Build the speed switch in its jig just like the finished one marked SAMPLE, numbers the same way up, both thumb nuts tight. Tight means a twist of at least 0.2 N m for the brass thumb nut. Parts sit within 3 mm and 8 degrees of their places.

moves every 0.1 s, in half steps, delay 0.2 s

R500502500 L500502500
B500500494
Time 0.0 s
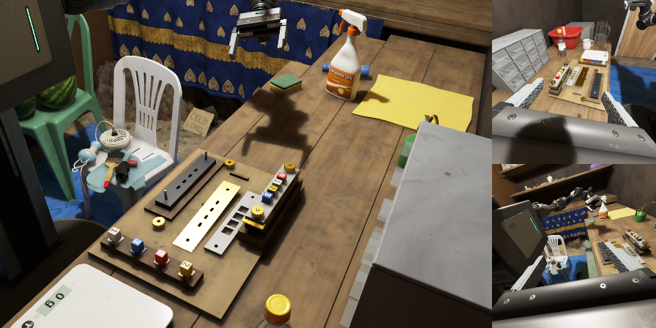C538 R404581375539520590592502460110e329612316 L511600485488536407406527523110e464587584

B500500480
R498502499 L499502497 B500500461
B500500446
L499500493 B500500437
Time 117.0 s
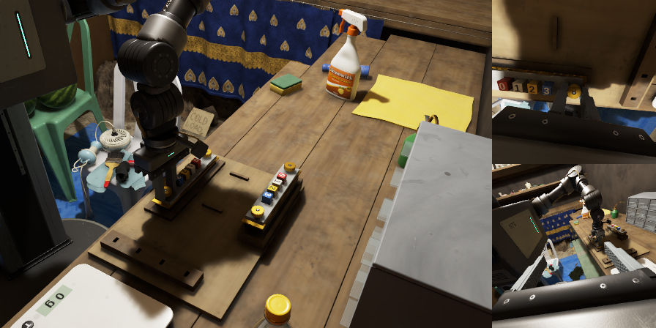C538 R378581364561520577578502438110e289612327 L464651416500600500428500430023e483546463

L499504502500616500500
L500504500500618500500e503502503
L500504500500618500500
L500502500500616500500
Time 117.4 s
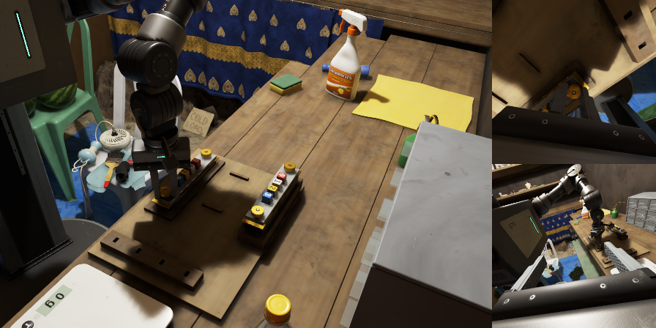C538 R378581364561520577578502438110e289612327 L464651416500600500400500506023e482546463

L502502501500616500500e505506504
L502502501500618500500
L502502501500616500500
L500502500500618500500e502502501
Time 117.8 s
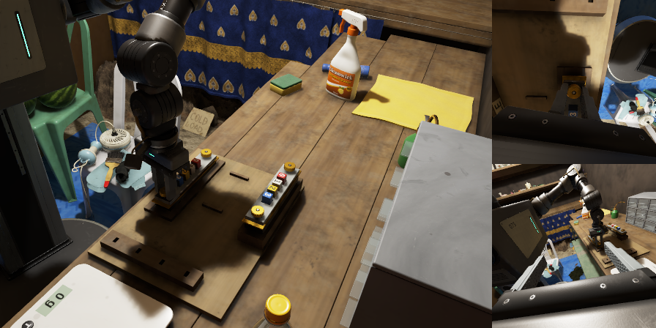C538 R378581363561520577578502438110e289612327 L464651416500600500437500577023e483546463

L500502500500616500500
L500502500500610500500
L502502501500570500500
L500502500500530500500
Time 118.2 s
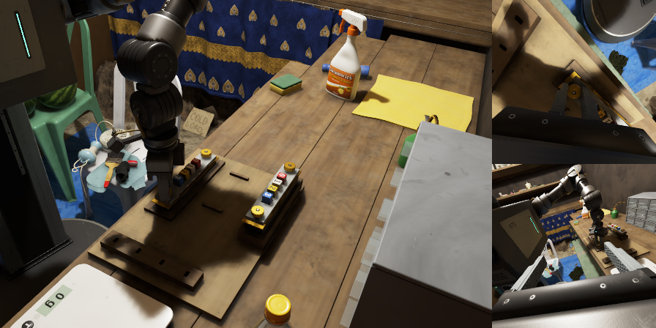C538 R378581364561520577578502438110e289612327 L464651416500600500513500599023e482546463

hold
hold
hold
L500502500500484500510
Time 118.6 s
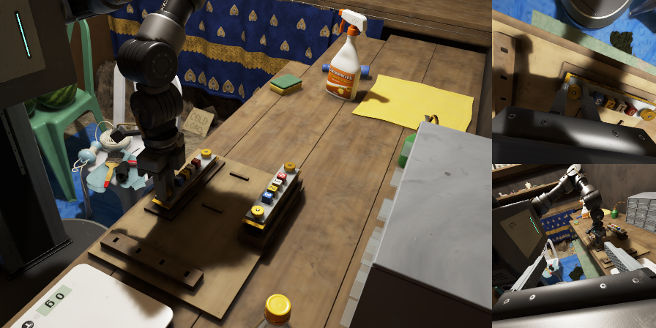C538 R378581364561520577578502438110e289612327 L464651416500600500535500594023e482545463

L500502500500462500509
L502502501500430500500
L500502500500402500500
L499504502500386500500
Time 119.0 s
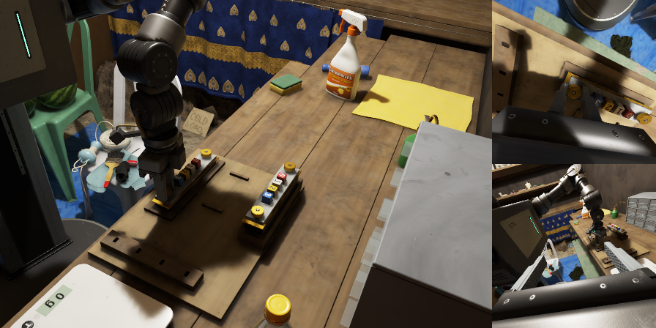C538 R378581364561520577578502438110e289612327 L464651416500600500518500598032e483547463

L500502500500382500500
L500502500500382500500e508516506
L500502500500384500500
L499502502500384500500
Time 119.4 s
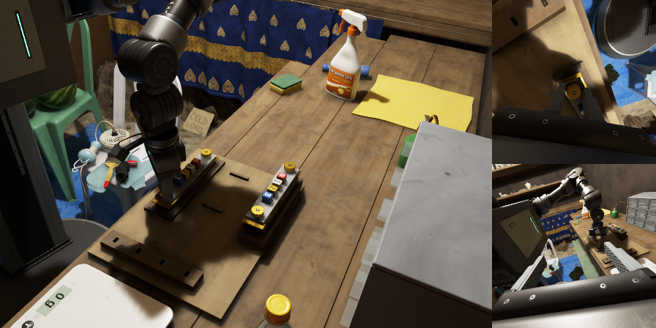C538 R378581364561520577578502438110e289612327 L464651416500600500443500582032e485551464

L500502500500382500500e510514508
L500502500500384500500
L500502500500384500500
L500504500500382500500
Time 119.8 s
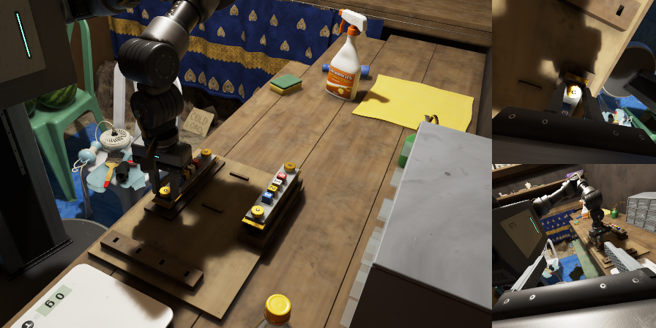C538 R378581364561520577578502438110e289612327 L464651416500600500401500514032e487554466

L502502501500382500500e505512504
L500502500500382500500
L500502500500384500500
L498502499500384500500e499502497
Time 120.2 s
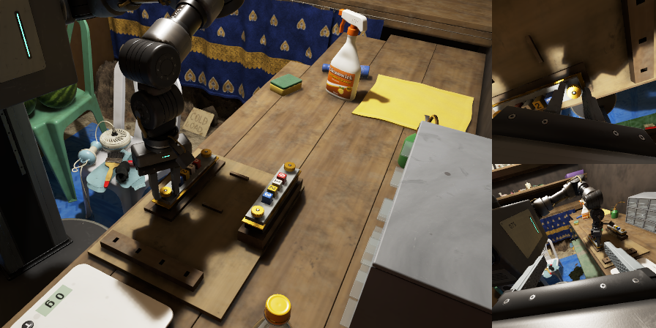C538 R378581364561520577578502438110e289612327 L464651416500600500423500436032e488558467

L499502502502384501500e495488496
L499502502502382501500
L500502500500384500500
L500502500500382500500e498494499
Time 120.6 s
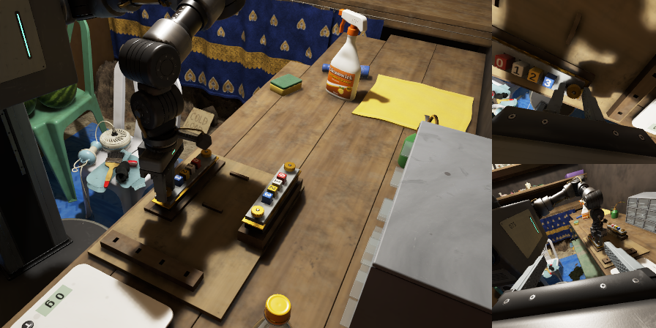C538 R378581364561520577578502438110e289612327 L464651416500600500494500400032e488558466

L500502500500382500500
L500502500500384500500e500500500
L500502500500384500500e501498503
L500502500500382500500e495490496
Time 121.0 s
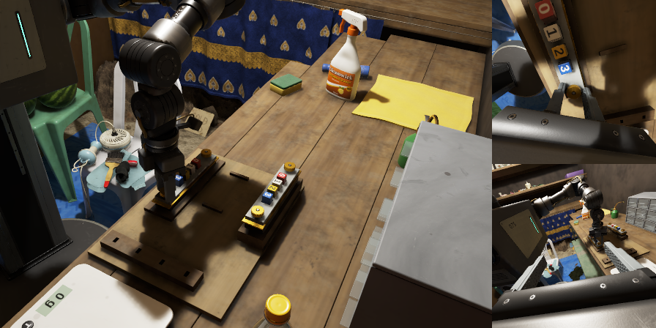C538 R378581364561520577578502438110e289612327 L464651416500600500570500428032e488559467

L499502502500382500500
L499502502500382500500
L500502500499394502467e505514504
L500504500499444502500
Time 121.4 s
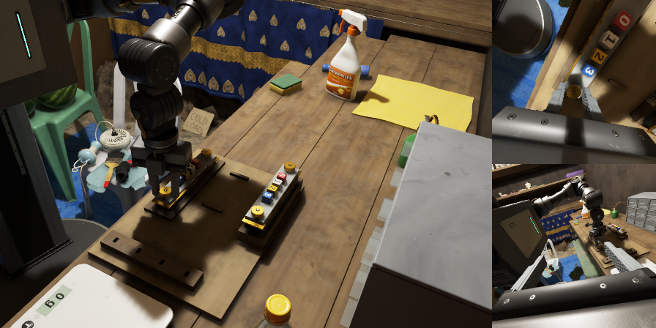C538 R378581364561520577578502438110e289612327 L464651416500600500600500502032e488559467

L500504500500506500500
L500504500500564500500
L500502500500600500500
L500502500500614500500e492478494
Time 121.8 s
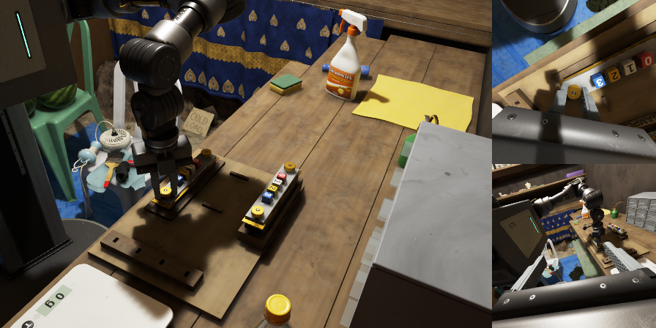C538 R378581364561520577578502438110e289612327 L464652416500600500596500528024e489560467

L500502500500616500500
L500502500500618500500
L500502500500618500500
L500502500498616499500e492480494
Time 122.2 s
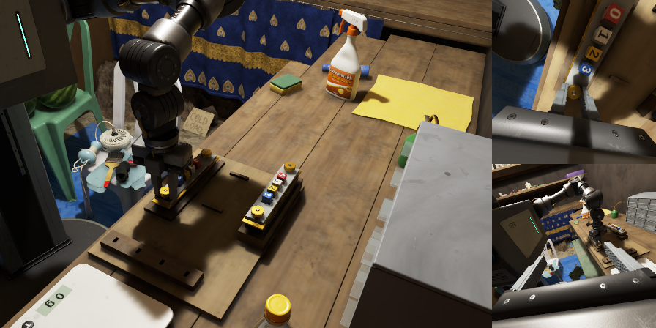C538 R378581364561520577578502438110e289612327 L464652416499600500587501451024e487556466

L500502500498618499500
L500502500498618499500
L500502500500618500500e490478494
L500502500500618500500
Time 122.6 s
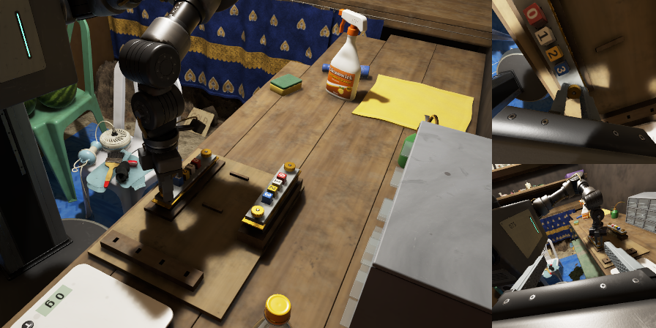C538 R378581364561520577578502438110e289612327 L464652416499600500523500403024e486553465

L500502500498616499500
L500502500498618499500e489478495
L499502502498618499500
L499502502498618499500
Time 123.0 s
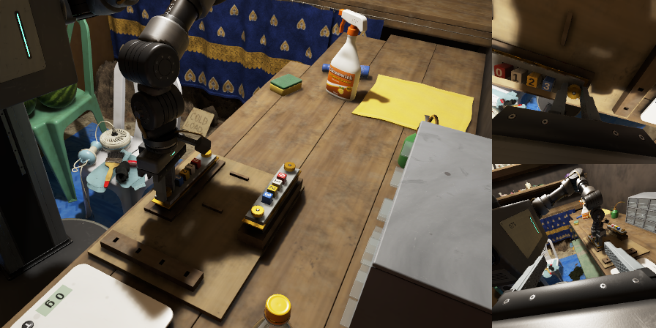C538 R378581364561520577578502438110e289612327 L464652416500600500444500417024e484549464

L500502500500616500500
L502502501500616500500e498496499
L502502501500616500500
L502502501500618500500e503500503
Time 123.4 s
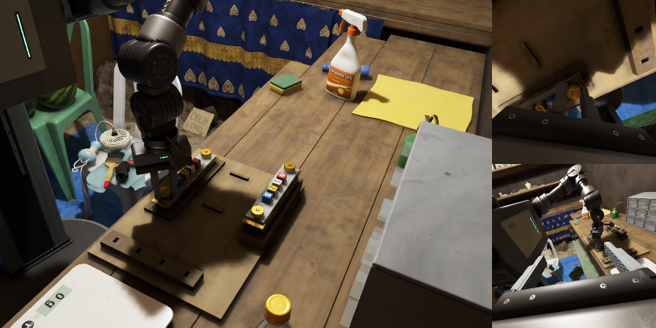C538 R378581364561520577578502438110e289612327 L464652416500600500401500485024e482546463

L502500501500618500500e503502503
L500500500500618500500
L500500500498616499500e501498503
L500500500498616499500
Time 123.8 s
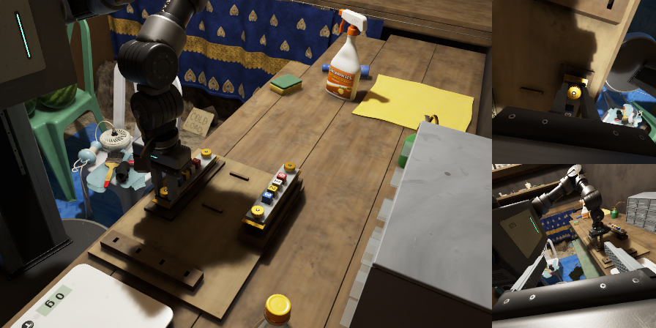C538 R378581363561520577578502438110e289612327 L464652416500600500422500563024e482546463

L500500500500618500500
L500500500500616500500
L500500500500610500500
L500500500500574500500
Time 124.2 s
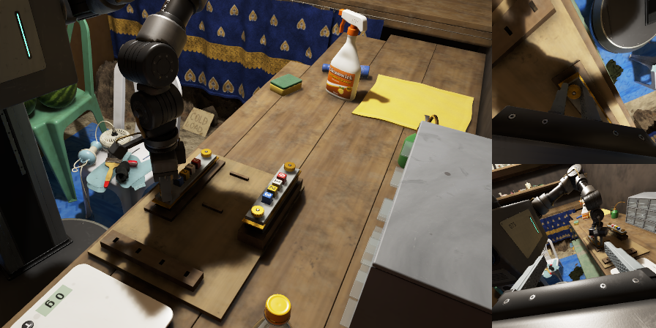C538 R378581364561520577578502438110e289612327 L464652416500600500493500600024e482545462

hold
hold
hold
hold
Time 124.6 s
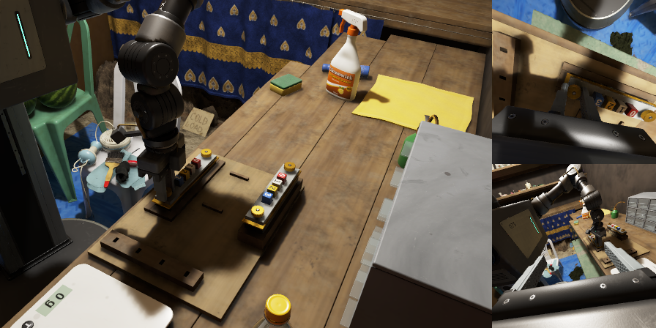C538 R378581364561520577578502438110e289612327 L464652416500600500535500594024e481544462

hold
hold
L500498500
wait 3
L500500500500484500510
L500500500500464500508
L500500500500430500500
L500500500500402500500
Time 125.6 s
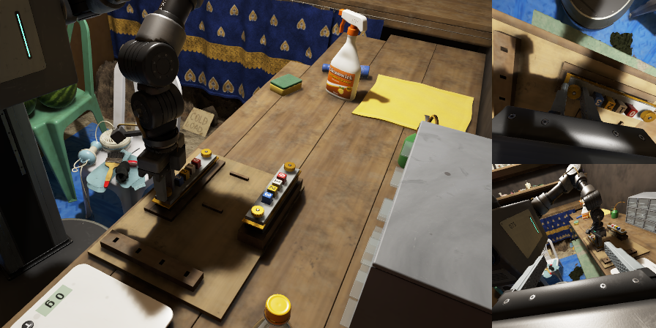C538 R378581364561520577578502438110e289612327 L464652416499600500528500596024e481544462

L499502502500386500500
L501502503500382500500
L501504503500384500500
L500502500502382501500e506514502
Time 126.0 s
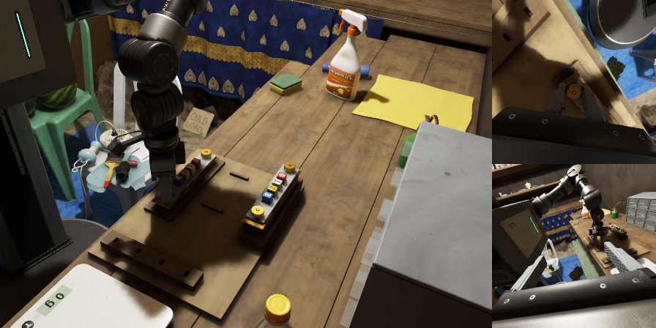C538 R378581364561520577578502438110e289612327 L464651416500600500461500592032e484548464

L500502500502384501500
L500502500500382500500
L500502500500382500500
L500502500500384500500e506514502
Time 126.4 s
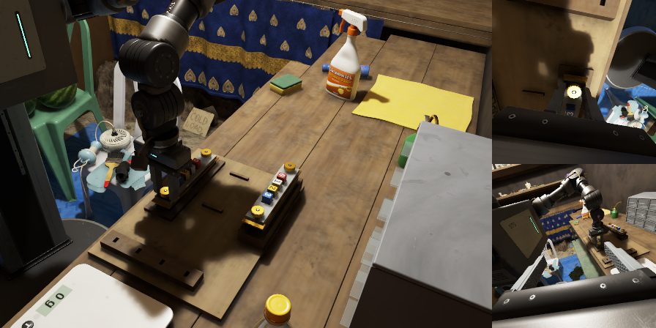C538 R378581364561520577578502438110e289612327 L464651416499600500406499534032e486552465

L500502500500384500500
L500502500500384500500
L500504500502384501500
L500502500502382501500e504510502
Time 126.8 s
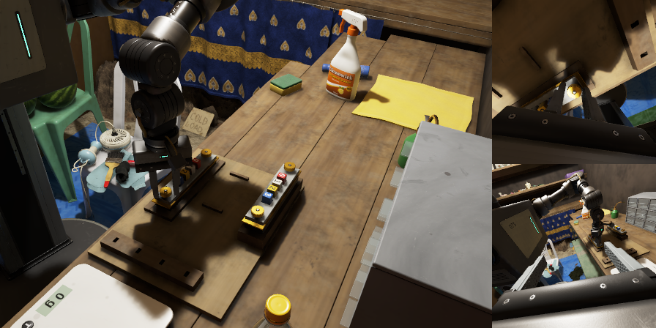C538 R378581364561520577578502438110e289612327 L464651416500600500411499454032e487556466

L500502500500382500500
L500502500501382498500
L500502500500382500500e499504497
L499502502502382501500e498492499
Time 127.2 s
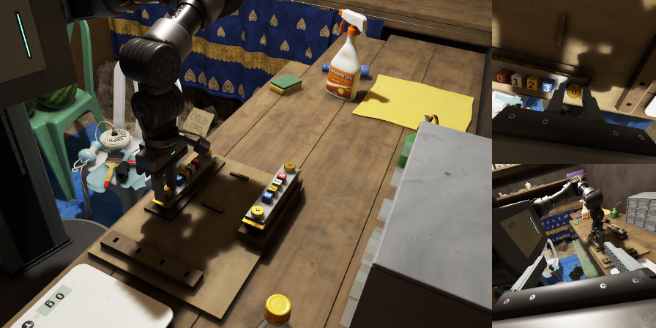C538 R378581364561520577578502438110e289612327 L464651416500600500473500404032e488559467

L499502502500384500500
L500502500500384500500e500502500
L500502500500384500500e498492499
L500502500500382500500
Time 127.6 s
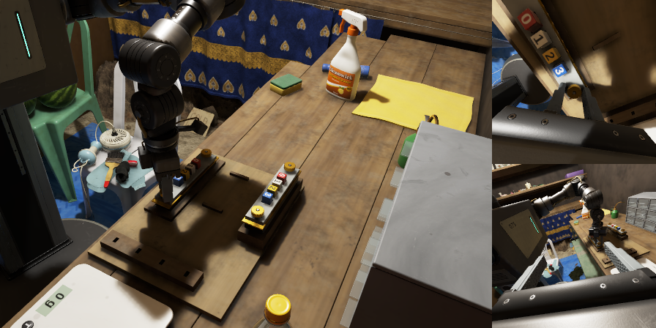C538 R378581364561520577578502438110e289612327 L464651416500600500553500415032e488559467

L499502502500384500500e502506501
L500502500499382502500e498498499
L500502500499384502500e496490498
L500502500500394500468
